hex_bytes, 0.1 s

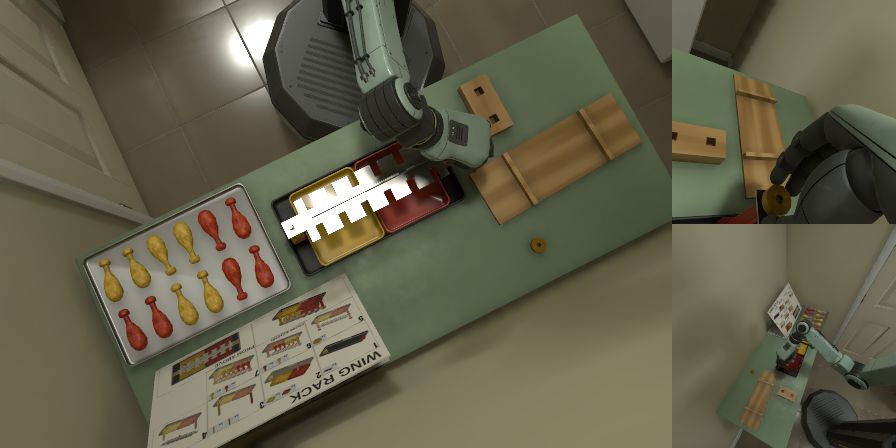R 188 1011 253, 0 100 -1, 100 0 -10, 30, tips 19 31 148, 30 81 150, 8 80 150, -13 49 80. Base. Camera 2028, -1 99 12, 100 1 0

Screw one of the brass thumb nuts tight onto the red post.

80080080080780174CBCD800800800800800800800800800800800800800800800
